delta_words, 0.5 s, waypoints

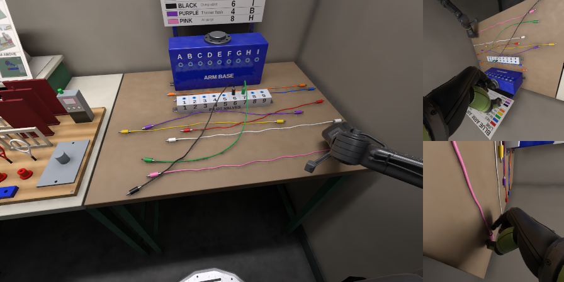R 432 493 410, 71 69 13, -18 0 98, 15, tips 15 26 124, 15 67 125, 7 44 75, -10 40 66, -21 39 60. L -247 22 500, -12 60 79, -80 -54 28, 14, tips 15 -26 125, 15 -67 125, 6 -44 75, -10 -40 66, -21 -39 59. Base. Head -8 49. Camera 505, 0 75 66, 100 0 0

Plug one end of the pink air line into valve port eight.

R right 2 down 3 away 1 tipaway 0 close 15t501513497i501486496m500500497r500500497l501500497 L right 0 tipaway 0 open 1t500501499i500500500m500500500r500500500l500500500 B500500500
